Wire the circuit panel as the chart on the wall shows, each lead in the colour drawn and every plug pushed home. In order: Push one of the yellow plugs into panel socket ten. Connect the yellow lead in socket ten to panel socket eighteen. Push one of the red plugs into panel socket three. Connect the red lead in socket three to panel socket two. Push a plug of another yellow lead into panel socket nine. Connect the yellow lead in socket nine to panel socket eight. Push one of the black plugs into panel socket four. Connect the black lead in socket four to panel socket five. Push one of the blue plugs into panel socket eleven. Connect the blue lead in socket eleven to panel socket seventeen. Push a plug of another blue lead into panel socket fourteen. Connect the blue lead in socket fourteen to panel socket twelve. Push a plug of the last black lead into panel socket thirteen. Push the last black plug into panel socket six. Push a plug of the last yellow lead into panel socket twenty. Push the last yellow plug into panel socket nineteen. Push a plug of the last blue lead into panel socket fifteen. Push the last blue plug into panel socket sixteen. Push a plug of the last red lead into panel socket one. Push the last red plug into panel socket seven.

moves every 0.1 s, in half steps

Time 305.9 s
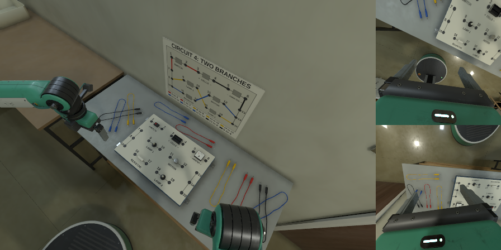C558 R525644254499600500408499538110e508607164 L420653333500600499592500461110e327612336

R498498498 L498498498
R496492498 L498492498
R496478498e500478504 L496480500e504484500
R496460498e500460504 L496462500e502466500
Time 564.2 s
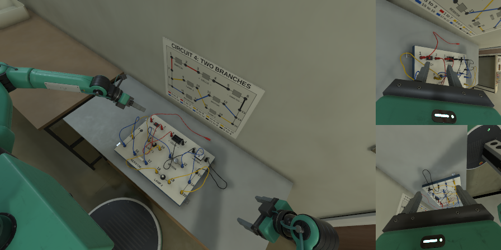C558 R561663271469588535426500433090e549626164 L456685387572569496556439444045e324634384

L558492484448466502500e557502524
Re502500504 L564498484448466502500e565500526
L571504482448466502500
L577510481450468504500
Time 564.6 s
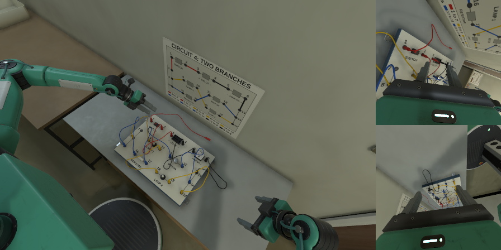C558 R561663271469588535426500433090e549626164 L470685384573568487566426486045e337635389

L585510481452470506500
L589516479452470506500
L593520479454470506500e598516513
L595524479454472508500e602516509
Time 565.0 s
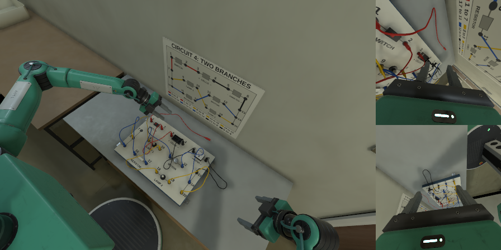C558 R561663271469588535426500433090e549626164 L489688380573565480568432527045e356639393

L599526479454472508500e608520502
L597528479456472509500e604532495
L595528479456472511500e602530489
L593530479454472512500
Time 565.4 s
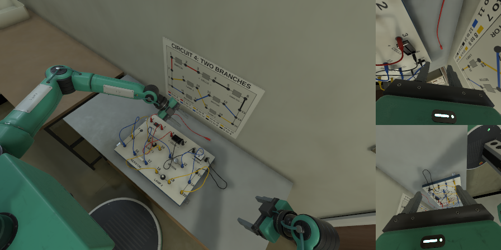C558 R561663271469588535426500433090e549626163 L510694375572563473564452560045e377644392

L593532481452472512500
L589536483454472514500
L585540483454474514500
L583542483456476513500
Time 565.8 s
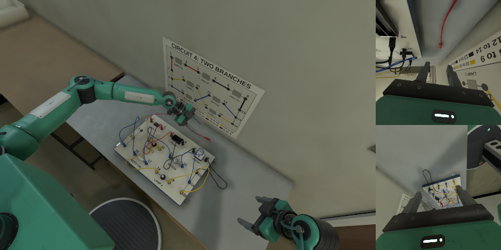C558 R561663271469588535426500433090e549626163 L530702371572560465554484583045e398652386

L568546486470482511500
L552540488484488505500
L528524493
L506506498500498500500
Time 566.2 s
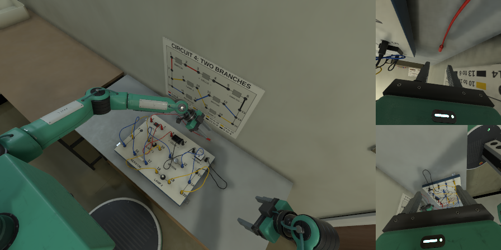C558 R561663271469588535426500433090e549626163 L542710368572558462546500589045e410659378

hold
hold
L498498500
hold
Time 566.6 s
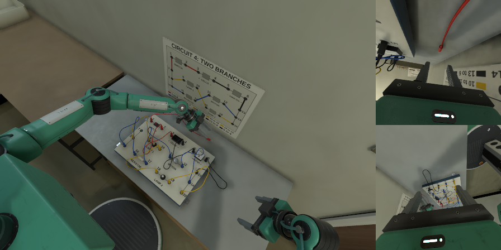C558 R561663271469588535426500433090e549626163 L542710368572559463546500589045e411659378

L498506498500502500480
L498520498
L500534498500502500500
L500546498500504500500
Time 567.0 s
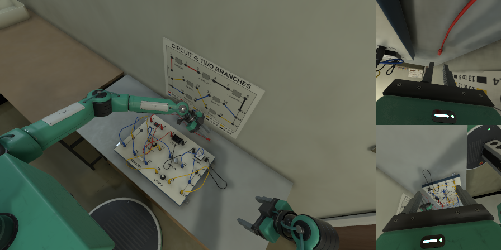C558 R561663271469588535426500433090e549626163 L542714368571559462547500588025e412662377

L498544496
L498532496
L498520500
L496516500
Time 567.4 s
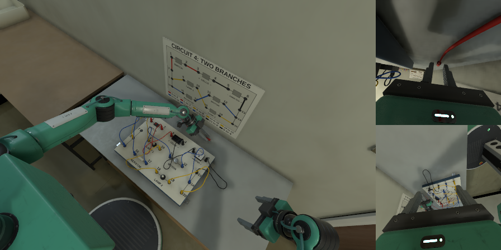C558 R561663271469588535426500433090e549626163 L543722368571559461548500588025e414667374

L496512498
L498506498
hold
L498506498502500500475
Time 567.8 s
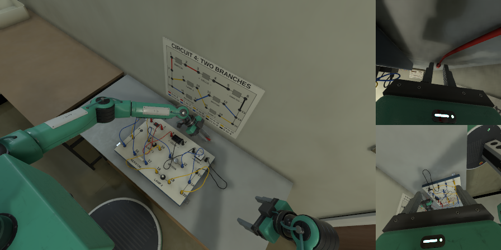C558 R561663271469588535426500433090e549626164 L542723368571558461548500588025e414668373

hold
hold
hold
hold
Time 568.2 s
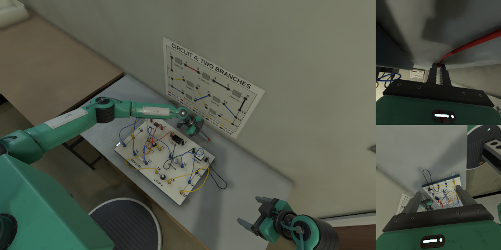C558 R561663271469588535426500433090e549626164 L542723367571558460548500587010e414668373

hold
L478480501500500500500
L454454504502502498500
L430424506510506496500
